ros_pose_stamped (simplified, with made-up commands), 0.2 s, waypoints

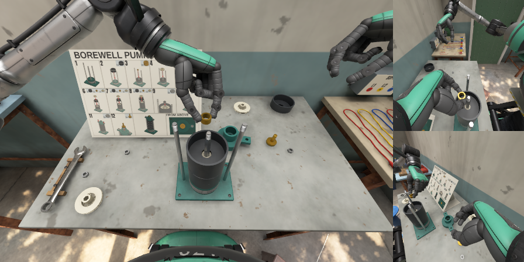R 402 -292 314, -30 45 -84, 82 57 1, 16, tips 16 31 124, 24 62 125, 6 62 125, -10 41 66, -22 39 59. L 333 -18 271, -52 -19 -84, -35 94 1, 8, tips 15 -30 124, 16 -61 125, 7 -45 63, -10 -43 56, -22 -41 51. Base. Head 0 45. Camera 125 -1 473, 63 0 -78, 0 -100 0
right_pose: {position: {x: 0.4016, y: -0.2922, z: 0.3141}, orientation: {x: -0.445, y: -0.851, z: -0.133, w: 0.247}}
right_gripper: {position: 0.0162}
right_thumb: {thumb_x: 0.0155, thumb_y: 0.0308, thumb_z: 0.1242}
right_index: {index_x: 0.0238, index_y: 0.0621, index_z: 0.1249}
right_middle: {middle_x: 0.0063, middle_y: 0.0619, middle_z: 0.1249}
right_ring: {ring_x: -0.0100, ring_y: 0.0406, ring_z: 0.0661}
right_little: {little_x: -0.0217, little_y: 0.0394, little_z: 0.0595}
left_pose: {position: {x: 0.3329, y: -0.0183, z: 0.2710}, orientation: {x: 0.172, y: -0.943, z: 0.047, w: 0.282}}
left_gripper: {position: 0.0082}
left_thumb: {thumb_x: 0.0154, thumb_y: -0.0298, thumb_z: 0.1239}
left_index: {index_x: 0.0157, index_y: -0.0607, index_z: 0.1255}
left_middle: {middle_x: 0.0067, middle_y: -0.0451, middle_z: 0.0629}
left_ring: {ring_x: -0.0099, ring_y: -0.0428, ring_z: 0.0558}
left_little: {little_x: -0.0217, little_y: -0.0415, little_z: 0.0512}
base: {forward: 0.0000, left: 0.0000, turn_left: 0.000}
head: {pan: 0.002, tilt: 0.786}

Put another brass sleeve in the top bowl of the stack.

right_pose: {position: {x: 0.4013, y: -0.2912, z: 0.3144}, orientation: {x: -0.445, y: -0.850, z: -0.133, w: 0.247}}
right_gripper: {position: 0.0159}
right_thumb: {thumb_x: 0.0155, thumb_y: 0.0307, thumb_z: 0.1240}
right_index: {index_x: 0.0237, index_y: 0.0622, index_z: 0.1249}
right_middle: {middle_x: 0.0062, middle_y: 0.0622, middle_z: 0.1245}
right_ring: {ring_x: -0.0100, ring_y: 0.0405, ring_z: 0.0661}
right_little: {little_x: -0.0215, little_y: 0.0395, little_z: 0.0596}
left_pose: {position: {x: 0.3251, y: -0.0224, z: 0.2717}, orientation: {x: 0.168, y: -0.943, z: 0.047, w: 0.282}}
left_gripper: {position: 0.0000}
left_thumb: {thumb_x: 0.0162, thumb_y: -0.0373, thumb_z: 0.1219}
left_index: {index_x: 0.0163, index_y: -0.0533, index_z: 0.1234}
left_middle: {middle_x: 0.0066, middle_y: -0.0448, middle_z: 0.0634}
left_ring: {ring_x: -0.0098, ring_y: -0.0432, ring_z: 0.0559}
left_little: {little_x: -0.0213, little_y: -0.0415, little_z: 0.0513}
base: {forward: -0.0002, left: 0.0000, turn_left: 0.000}
head: {pan: 0.001, tilt: 0.784}
